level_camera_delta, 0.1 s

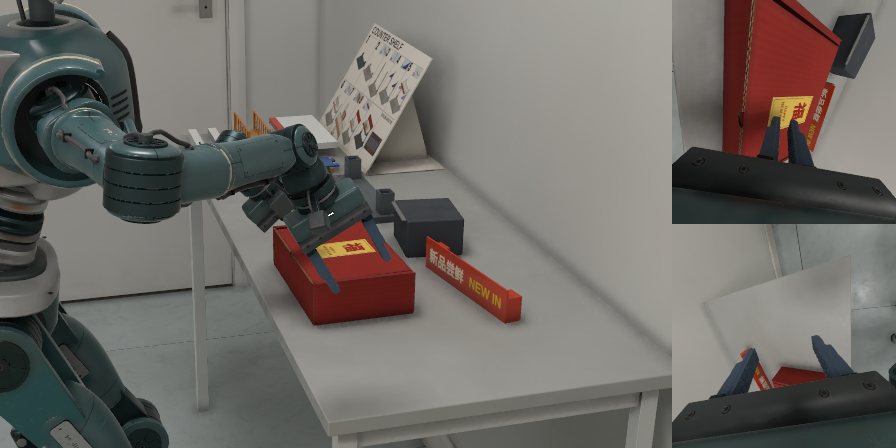R 38 632 1469, 46 88 13, -84 48 -24, 75. L -32 704 1790, 65 73 19, 70 -68 21, 12. Base. Camera 1594, 0 36 93, 100 -1 0

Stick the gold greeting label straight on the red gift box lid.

R500501500 L518497505493500525500
